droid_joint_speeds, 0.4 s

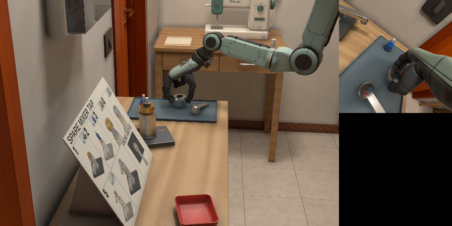R joints 0 6 93 10 -64 -17, 619 48 39, 0 0 -100, 97 26 0, 47, tips 19 23 149, 31 89 150, 8 90 149, -13 51 67. Torso joints 785. Base. Camera -116 1730 790, 38 -83 -41, -91 -42 0

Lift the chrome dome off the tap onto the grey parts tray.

[0.00, 0.00, -0.06, 0.00, 0.06, -0.01, 0.71, -0.007, -0.067, 0.023, 0.004, 0.033, 0.008, 0.001, 0.031, 0.011, 0.000, 0.000, 0.000, 0.000, 0.000, 0.000, 0.000]
